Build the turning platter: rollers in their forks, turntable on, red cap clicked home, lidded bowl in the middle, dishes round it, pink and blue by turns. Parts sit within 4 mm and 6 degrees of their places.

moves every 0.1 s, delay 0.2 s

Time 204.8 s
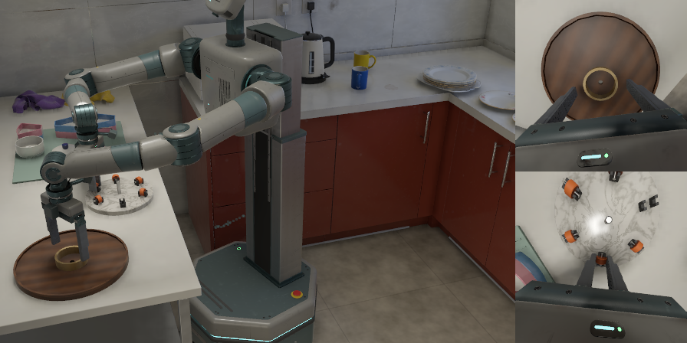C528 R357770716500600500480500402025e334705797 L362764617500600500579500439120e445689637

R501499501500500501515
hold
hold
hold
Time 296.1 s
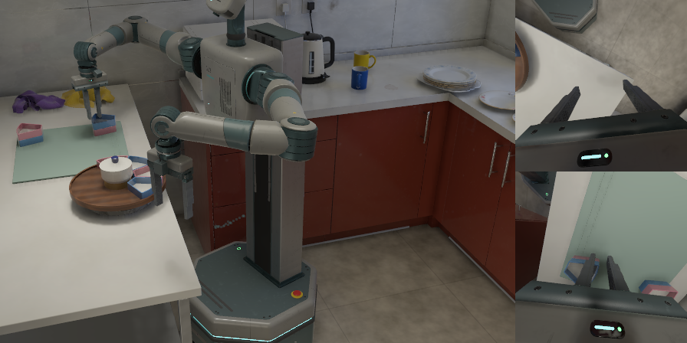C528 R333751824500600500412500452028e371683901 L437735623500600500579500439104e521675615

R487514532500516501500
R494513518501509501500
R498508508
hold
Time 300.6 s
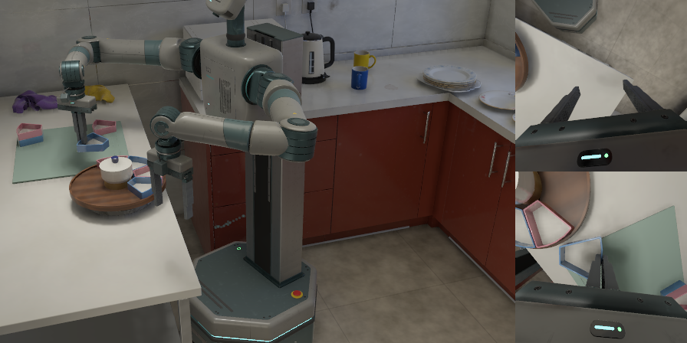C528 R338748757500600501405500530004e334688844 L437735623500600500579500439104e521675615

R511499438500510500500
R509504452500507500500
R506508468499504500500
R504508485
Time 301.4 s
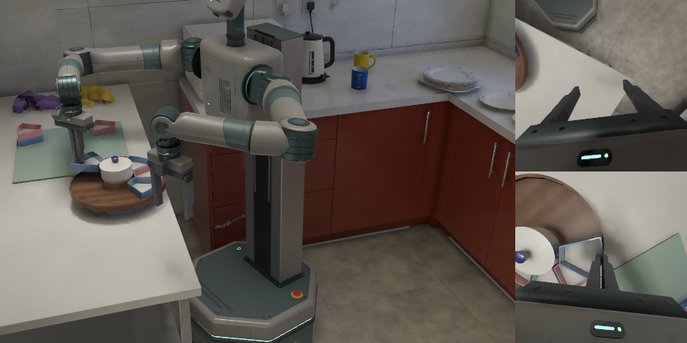C528 R343750728500600500410500544004e331689812 L437735623500600500579500439104e521675615

hold
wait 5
R500498502
hold
hold
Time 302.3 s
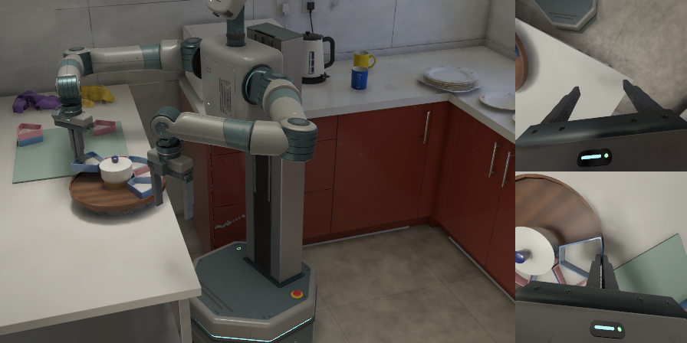C528 R343750728500600500410500544004e331689812 L437735623500600500579500439104e521675615

R501499502
hold
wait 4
R501504500
R501509500
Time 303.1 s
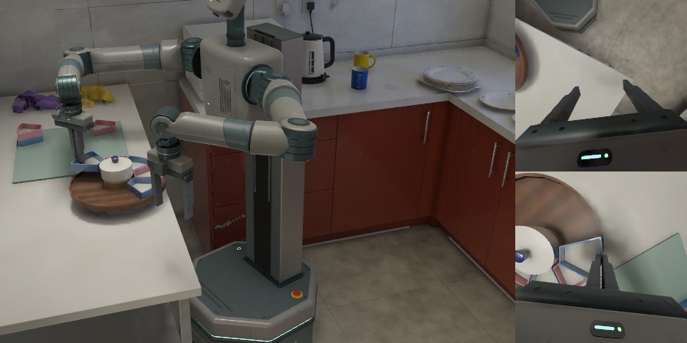C528 R343750728500600500410500544004e331689812 L437735623500600500579500439104e521675615

R501513500
R502514500
R503514500
R503514500
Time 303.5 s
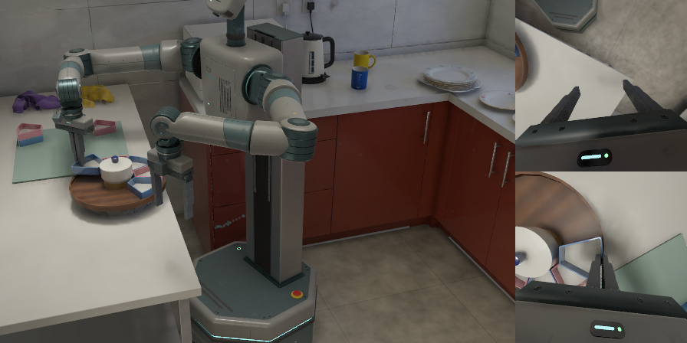C528 R343752728500600500410500544004e331691812 L437735623500600500579500439104e521675615

R502512500
R501509501
R501505501
R501502501
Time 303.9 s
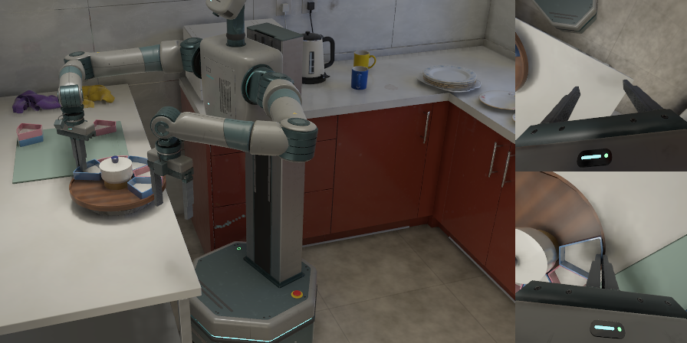C528 R344758728500600500410500544004e331694812 L437735623500600500579500439104e521675615

hold
hold
hold
R500499501500500500513
hold
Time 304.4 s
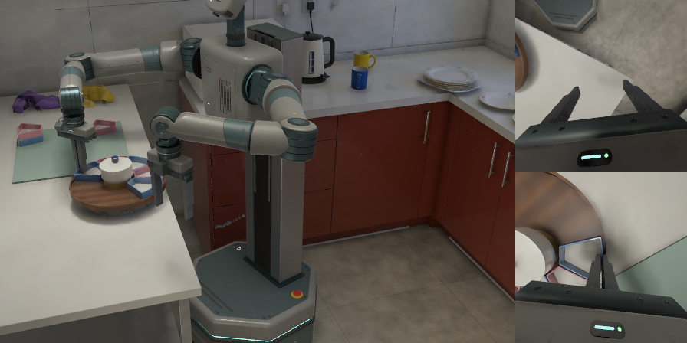C528 R344759728500600500410500544004e331695812 L437735623500600500579500439104e521675615

hold
hold
R501492502
R501480502
R499472514500498500500
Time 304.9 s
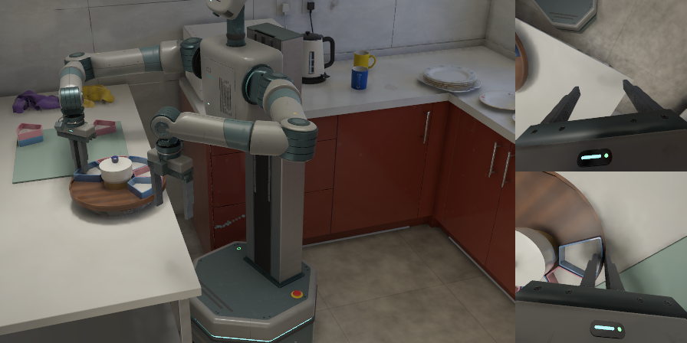C528 R344759728500600500410500544017e331694812 L437735623500600500579500439104e521675615

R495472533500496500500
R492480552500493500511
R490490564500491500500e504493561
R490497568500490500500e508495567 Le497501500
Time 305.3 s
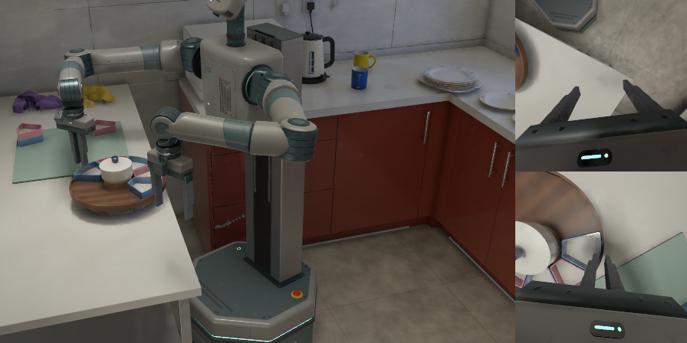C528 R344753730500600500410500543017e331691816 L437735623500600500579500439104e521675615

R490501569500490500500
R491503569500490500500
R490500568500490500500
R490501568501490500500
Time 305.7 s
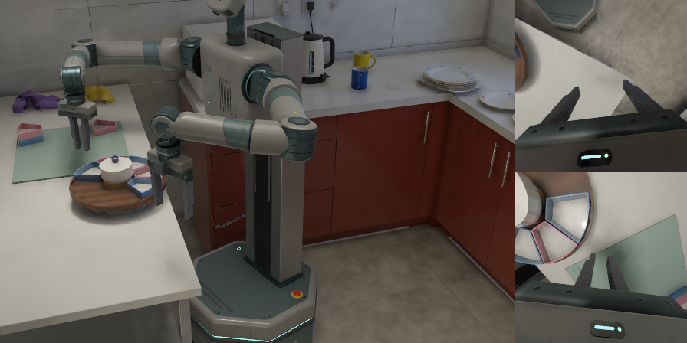C528 R340750754500600500405500532028e333689839 L437735623500600500579500439104e521675615

R490502568501490499500
R490504568501490499500
R490505568501490500500
R491507568501489500500
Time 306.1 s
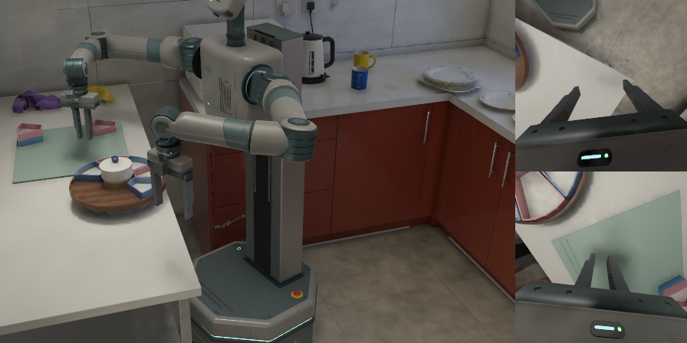C528 R336751777500600499402500520028e341688862 L437735623500600500579500439104e521675615

R491508567500490500500
R490508567500490500500
R490509567500490500500
R490509567500490500500
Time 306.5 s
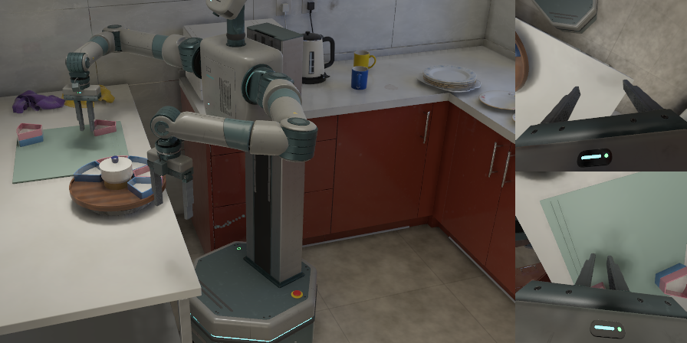C528 R332753800500600500400500508028e353687883 L437735623500600500579500439104e521675615

R491509567501490500500
R491510565501490500500
R491512561501490501500e535494528
R493515550500492501500e527498520
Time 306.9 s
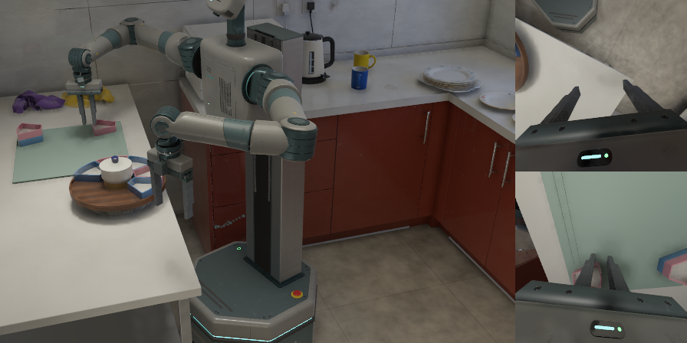C528 R329756823501600499400501496028e368684899 L437735623500600500579500439104e521675615

R496517535500495500500
R498514519500497500500
R500508508
hold
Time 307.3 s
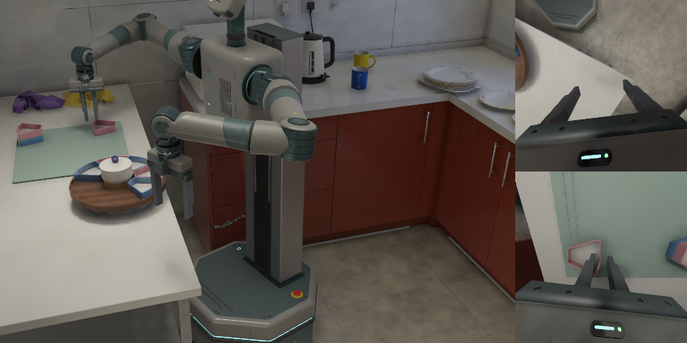C528 R326762841500600500401500486028e379683907 L437735624500600500579500439104e521675615

hold
hold
hold
hold
R501499499
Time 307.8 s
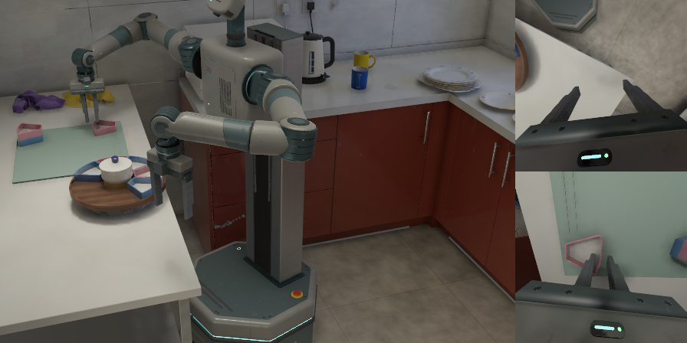C528 R326764843500600500401500485028e380682907 L437735623500600500579500439104e521675615

hold
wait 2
R501509500
R500518500500499501500
R500522500
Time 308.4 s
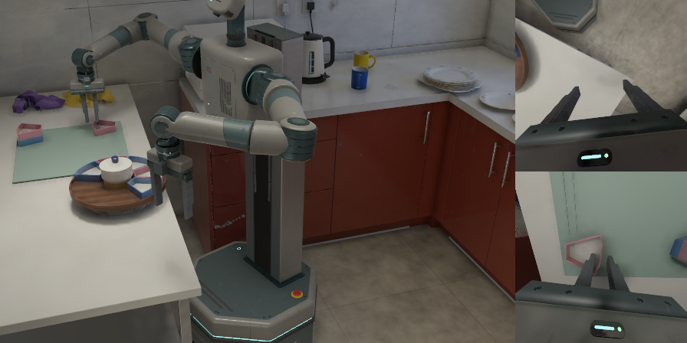C528 R326764843500600500401500485028e380682907 L437735623500600500579500439104e521675615

R500519500
R501511500500500500500
hold
hold
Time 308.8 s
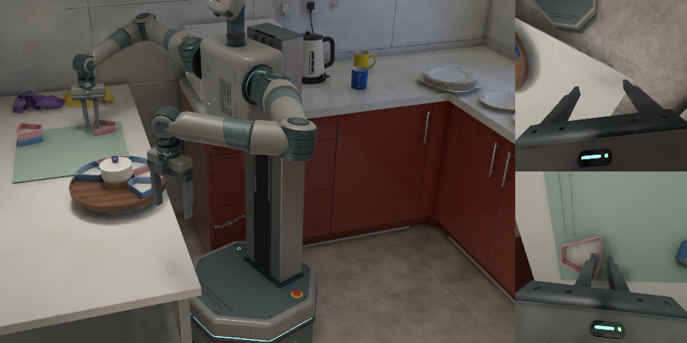C528 R325770843500600500401500484028e379683906 L437735623500600500579500439104e521675615

R501499500500500500472
hold
hold
hold
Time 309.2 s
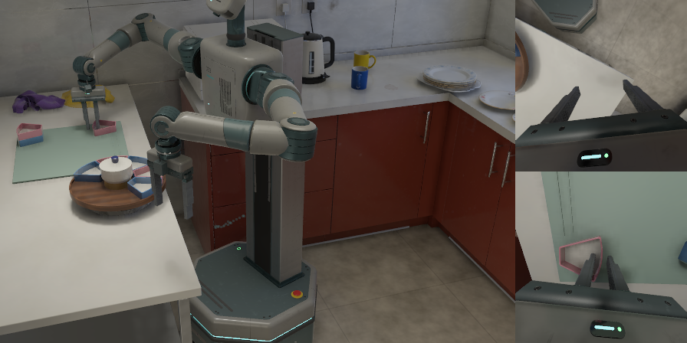C528 R325772843500600500401500484017e378683906 L437735623500600500579500439104e521675615

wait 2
R503488495500499500500
R506477486500496500500
R513470469500491500500
R519470453500486500500
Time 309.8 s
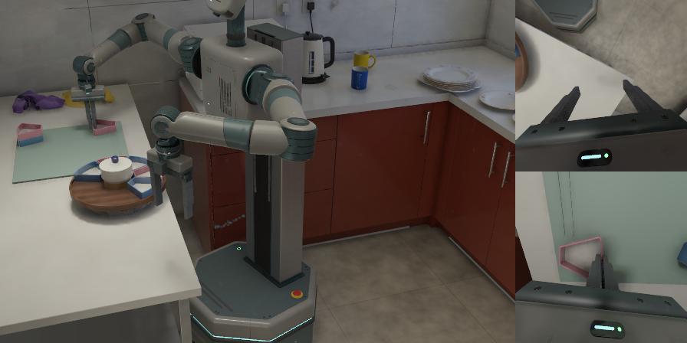C528 R326770842500600500401500483004e378683906 L437735623500600500579500439104e521675615

R523474442500483500500
R525477438500481500500
R526479437500481499500
R526479437500481499500
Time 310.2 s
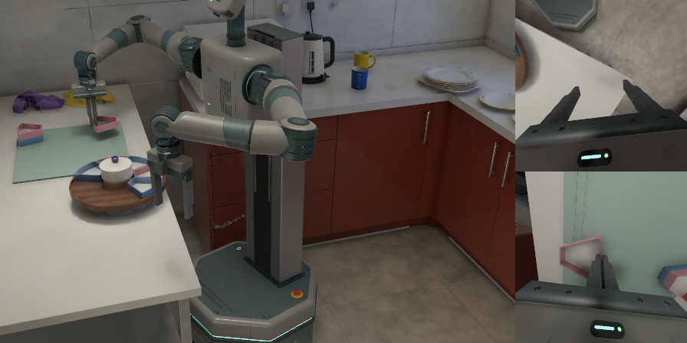C528 R331761826499600500405499468004e373684902 L437735623500600500579500439104e521675615

R526479437500481499500
R526480437500480500500e455502450
R526480437500480500500
R525479437500481500500
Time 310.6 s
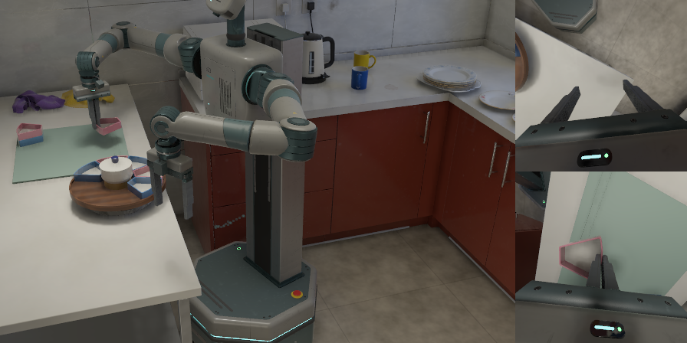C528 R340754804500600501415500447004e359687890 L437735623500600500579500439104e521675615

R526479437499481499500
R526480437499481499500
R526480437499481500500
R525480437500481500500
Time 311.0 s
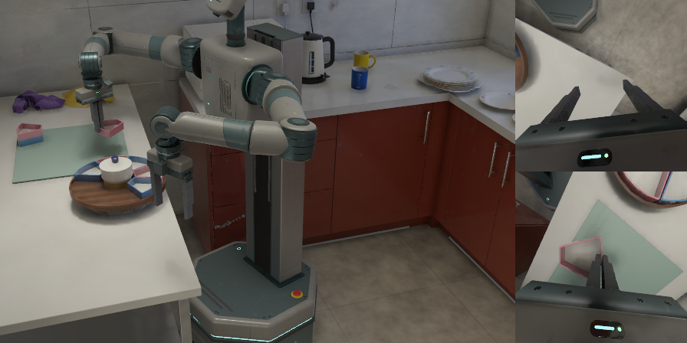C528 R348747782500600500430500429004e344686870 L437735623500600500579500439104e521675615

R525479437500481500500e476490423 Le498499500
R526479437500481500500e481489423
R526480437500481500500e486487424
R526480437499480500500 Le498501500
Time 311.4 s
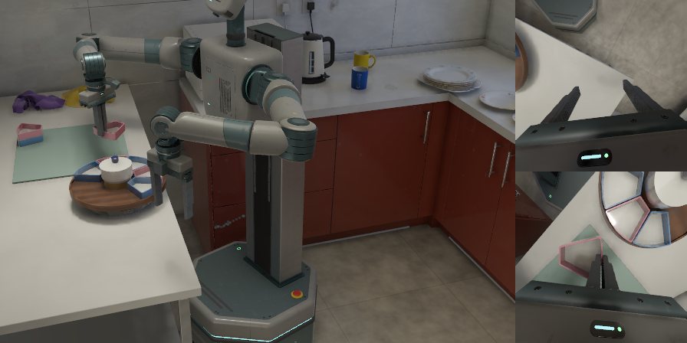C528 R357741760500600500448500415004e334685844 L437735623500600500579500439104e521675615

R525480437499480500500
R525481438500481500500e501489427
R525481437500481500500e506488426
R526485437500481500500e510490428
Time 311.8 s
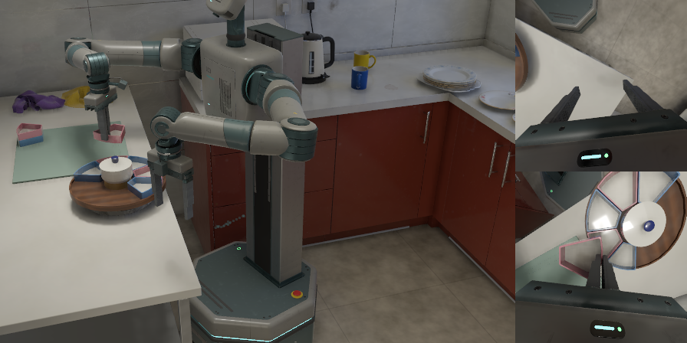C528 R365734738500600500469500405004e331681818 L437735623500600500579500439104e521675615

R526490436499481500500e514495430
R526495436499481500500e518495432
R526498436499481500500
R526499436499481500500
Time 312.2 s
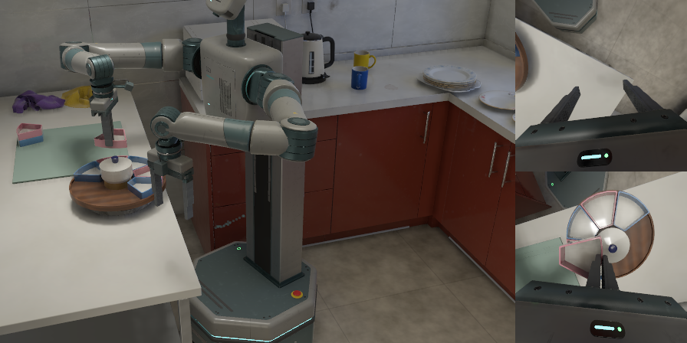C528 R374730716500600501491501400004e334677792 L437735623500600500579500439104e521675615

R526499436499481500500
R525500436499481500500
R524508438499482500500
R522519444499484500500
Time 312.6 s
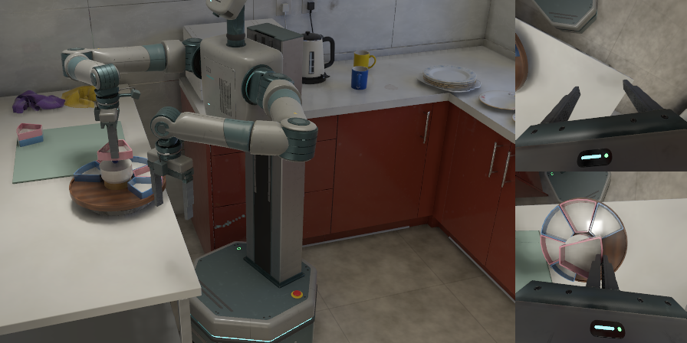C528 R383730693500600501514501401004e342676769 L437735623500600500579500439104e521675615

R515536461499489500500
R508547480
R502545494
R500535501
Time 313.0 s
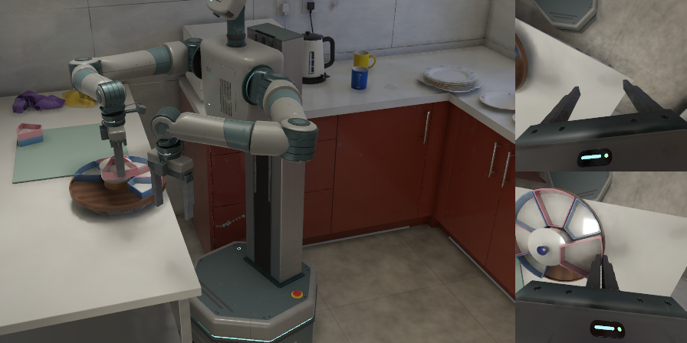C528 R390738675500600501531501405004e352679752 L437735623500600500579500439104e521675615

R500520502
hold
hold
hold
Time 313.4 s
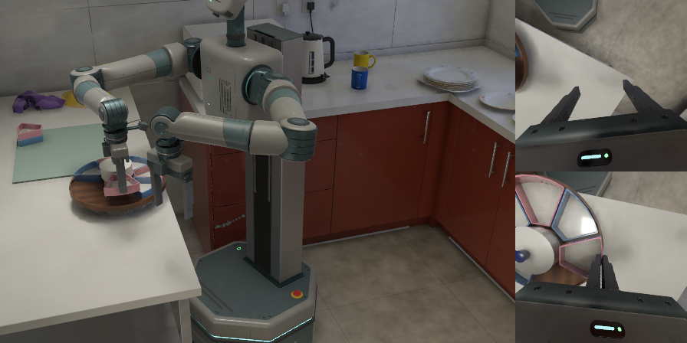C528 R390749675500600500532500405004e353687751 L437735623500600500579500439104e521675615

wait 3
R499498502
R499498503
hold
hold
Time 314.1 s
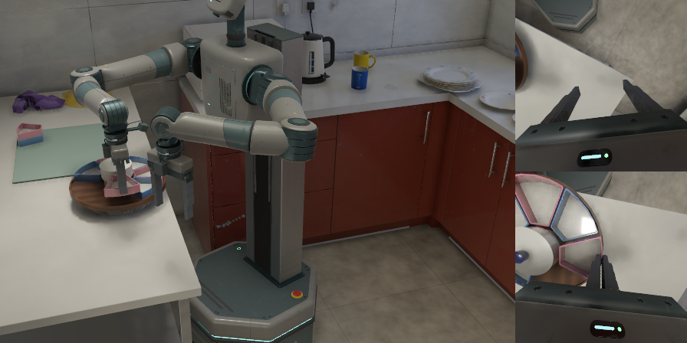C528 R390750675500600500532500405004e353687751 L437735623500600500579500439104e521675615

hold
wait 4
R500504502
R501509502500499500500
R501513502
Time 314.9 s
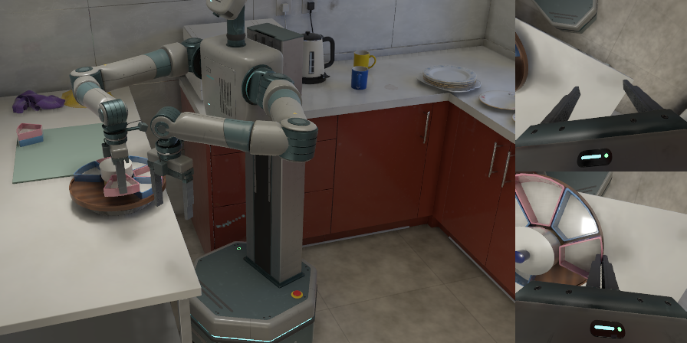C528 R390749675500600500532500405004e353687751 L437735623500600500579500439104e521675615

R500514502
R499514503
R499514505
R500512504
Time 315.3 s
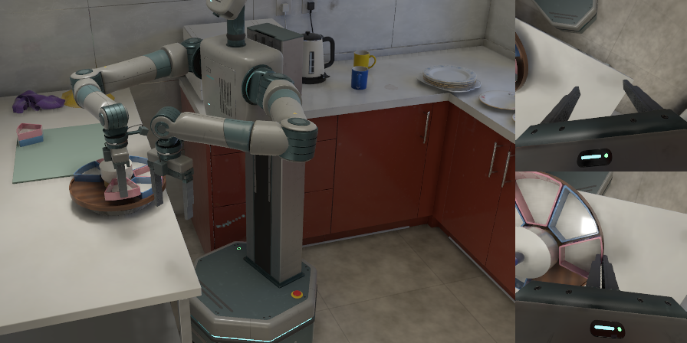C528 R390753675500600500533500405004e353690752 L437735623500600500579500439104e521675615

R500510503
hold
hold
hold
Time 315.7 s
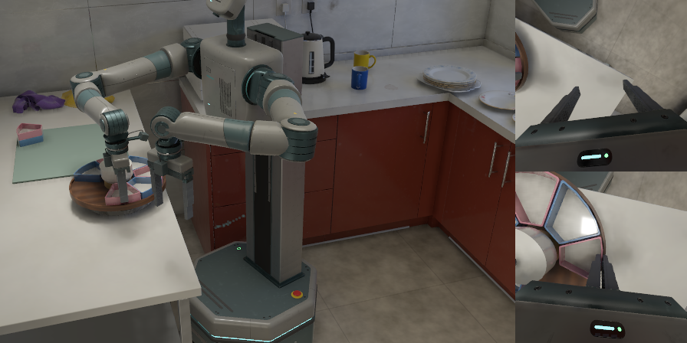C528 R390758676500600500533500405004e352693752 L437735623500600500579500439104e521675615

hold
R500499502500500501513
hold
hold
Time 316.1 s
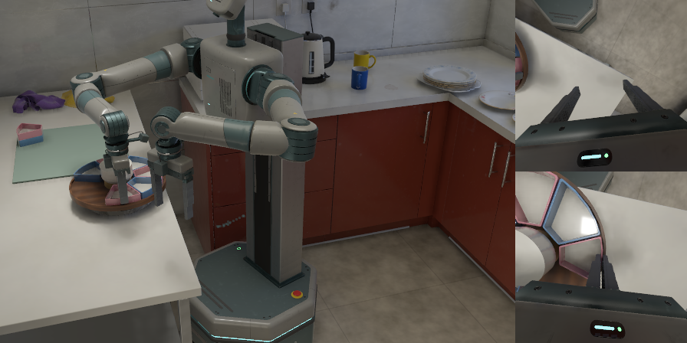C528 R390759676500600500533500405009e352693752 L437735623500600500579500439104e521675615

hold
R500492501
R500479502
R495465508500502500500
